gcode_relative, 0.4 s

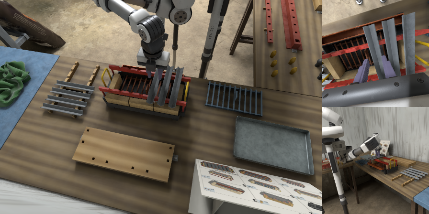R 593 35 158, 0 0 -100, -17 99 0, 33. Base. Camera 1013 267 770, -42 -22 -88, -41 91 -3

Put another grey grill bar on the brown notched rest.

G91 G1 X-1.3 Y4.5 Z-21.1 A0.2 B-0.1 C0.9 S33.4
